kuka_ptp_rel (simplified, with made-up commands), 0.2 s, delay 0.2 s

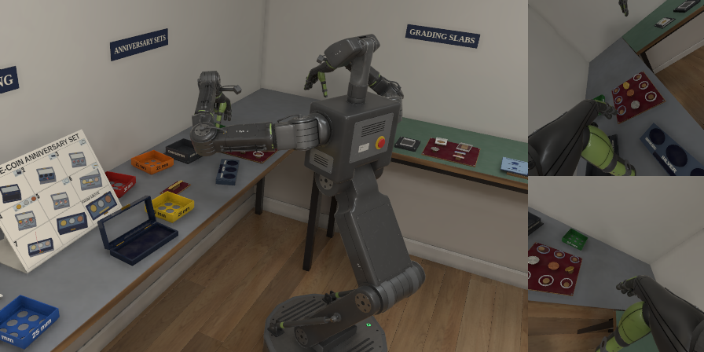R joints 74 56 -40 115 -113 103 -136, 471 -274 276, 0 0 -100, 100 0 0, 96, tips 15 -12 123, 21 106 124, 4 106 125, -13 107 122, -28 104 102. L joints 73 46 -53 93 88 -80 -14, 527 181 200, 0 0 -100, -56 83 0, 92, tips 15 7 124, 24 -101 125, 6 -101 125, -10 -40 66, -22 -39 60. Torso joints 421. Base. Camera -1050 1329 944, 67 -59 -45, -63 -77 6

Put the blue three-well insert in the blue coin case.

R: PTP_REL {A1 0.17, A2 -0.08, A3 0.02, A4 -0.09, A5 0.06, A6 0.15, A7 -0.03}
L: PTP_REL {A1 0.16, A2 -1.82, A3 -1.58, A4 -4.87, A5 6.10, A6 -4.89, A7 -15.69}
L: GRIP(92.3)
SET_torso({t1 -1.0})
